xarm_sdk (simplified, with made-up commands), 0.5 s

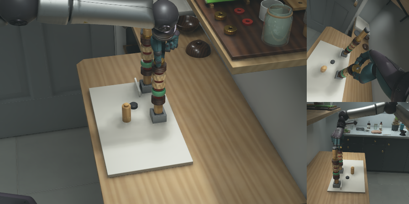R 646 145 238, 0 0 -100, -9 100 0, 24, tips 15 28 124, 24 68 125, 6 68 125, -10 40 63, -21 39 57. Base. Camera 815 -1091 1061, -12 78 -62, 99 15 1
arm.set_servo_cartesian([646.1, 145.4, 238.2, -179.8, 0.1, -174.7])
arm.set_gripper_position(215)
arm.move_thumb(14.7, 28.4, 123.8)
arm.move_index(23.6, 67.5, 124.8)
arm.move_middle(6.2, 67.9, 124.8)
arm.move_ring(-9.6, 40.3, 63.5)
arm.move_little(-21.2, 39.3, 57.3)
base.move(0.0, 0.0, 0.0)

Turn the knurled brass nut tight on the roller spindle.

arm.set_servo_cartesian([645.7, 146.0, 238.8, -179.9, 0.1, -222.3])
arm.set_gripper_position(83)
arm.move_thumb(16.8, 47.8, 117.7)
arm.move_index(22.7, 56.9, 122.0)
arm.move_middle(6.1, 56.8, 121.2)
arm.move_ring(-9.5, 40.2, 58.9)
arm.move_little(-20.5, 39.3, 53.5)
